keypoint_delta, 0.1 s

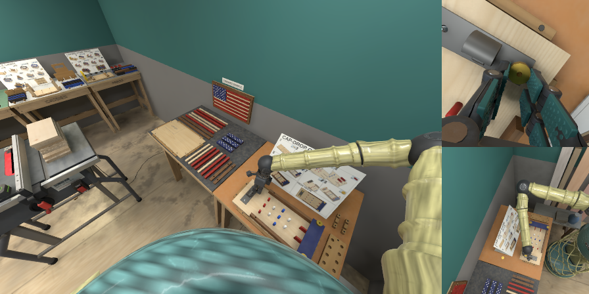R 218 789 427, 0 100 0, 51 0 86, 25. Base. Camera 1687, 0 72 69, 100 0 0

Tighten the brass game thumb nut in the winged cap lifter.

R498500496482501495518500505 B500500500
